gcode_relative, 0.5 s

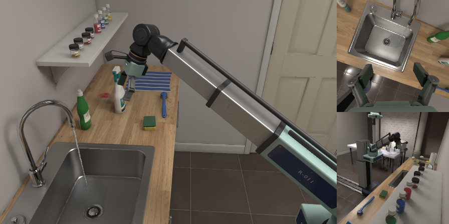R 777 -359 1297, 41 10 -91, 40 -92 8, 96. Base. Camera 539 502 1785, 7 -83 -55, -100 -8 0

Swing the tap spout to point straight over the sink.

M100 (base) 60.7 0.9 -0.1
